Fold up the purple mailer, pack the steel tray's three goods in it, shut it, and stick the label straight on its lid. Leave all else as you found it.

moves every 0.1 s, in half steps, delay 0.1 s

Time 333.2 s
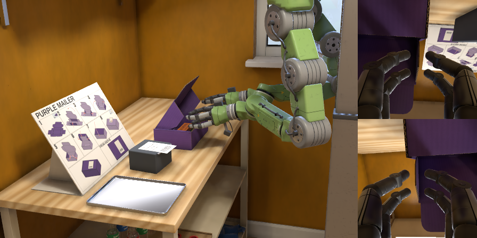C517 R524626708410524535463497407024t518480647i518520647m482520647r482480647e657603690 L506626658409525532467503406024t518521646i518480646m482480647r482520647e591608566

R509492539493498475500t500489500i500511500m500511500r500489500e495480445 L511474503466504503500e487500506
R507486550492498471500t500484500i500516500m500516500r500484500 L516468504459506503500e484508511
R498488561491502459500t500483500i500518500m500518500r500482500 L520458505454508504500e483510513
R489486574489504445500t500483500i500518500m500518500r500482500 L524444506449510504500e479504520
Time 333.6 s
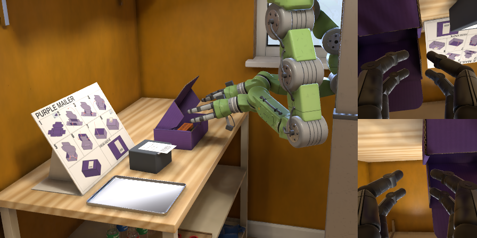C517 R525625718418546534462500408056t518464647i518535647m482535647r482465647e651601679 L509619658409531528463474411029t518522646i518478646m482477647r482523647e588609568

R469492577481500439500 L525438508449512502500
R448500574473494439500 L525438510448516500500
R430502571471492441500 L523436515446518500500
R419504566473496441500 L517434522446520500500
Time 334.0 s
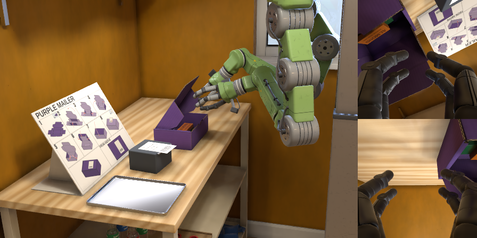C517 R516626734445581521466501406079t518453647i518547647m482547647r482453647e614603688 L515606660412541525454443432029t518522646i518477646m482477647r482523647e584610575

R411506560476500444500 L512434530448522500500
R406512549481500453500 L504436538448526500500
R402520535485500461500 L498438546448530500500
R400526515489500468500 L493444552448534500500
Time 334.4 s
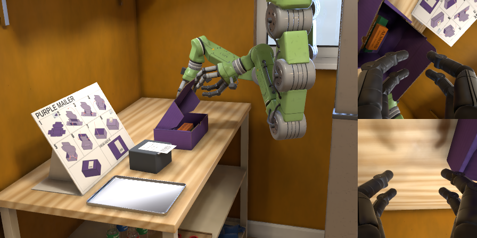C517 R496630745477597507467499406079t518452647i518547647m482547647r482453647e577589707 L516593669417551523444423469029t518522646i518477646m482477647r482523647e580611596

R401528496491500474500 L488454553450536499500
R422526457491500482500 L483476544452538499500
R446520415490500492500 L480496532454540500500
R464520392489500499500 L482510517471528502500
